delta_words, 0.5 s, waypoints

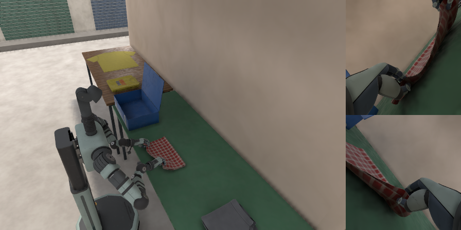R -58 1263 1108, 44 82 36, 63 -57 53, 0, tips 12 37 102, 14 49 105, 3 49 105, -11 46 103. L -190 1308 1329, 62 77 16, -75 64 -20, 6, tips 14 -35 100, 17 -51 103, 3 -56 104, -11 -57 102. Base. Camera 1330, 1 59 80, 100 -2 0

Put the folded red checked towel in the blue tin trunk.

R right 0t505522488i502484493m500493497r500499500 L left 1 down 3 tipleft 2 close 6t500494499i501505499m500505500r500506500 B500500500
